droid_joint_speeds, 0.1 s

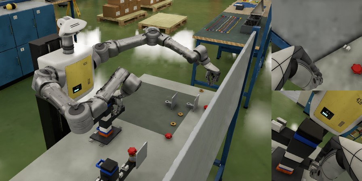R joints 80 40 -60 121 129 -89 -71, 391 -27 137, -1 -1 -100, -99 17 1, 9, tips 16 33 134, 17 69 136, 7 49 67, -11 47 60. L joints 81 79 -91 76 87 -42 31, 753 576 132, 0 0 -100, -99 -16 0, 0, tips 17 -40 133, 20 -53 135, 7 -47 74, -11 -45 66. Torso joints 622. Base. Camera 1089 -985 940, -44 75 -50, 86 52 1

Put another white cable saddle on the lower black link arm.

[-0.04, -0.14, -0.05, 0.18, -0.04, -0.12, -0.19, 1.00, 0.000, 0.000, 0.000, 0.000, 0.000, 0.000, 0.000, 0.000, 0.000, 0.000, 0.000, 0.000, -0.01, 0.00, 0.00, 0.01, -0.01, 0.01, 0.01, 1.00, 0.000, 0.000, 0.000, 0.001, -0.010, 0.000, 0.000, 0.000, 0.000, 0.000, 0.000, 0.000, 0.005, 0.000, 0.000, 0.00]
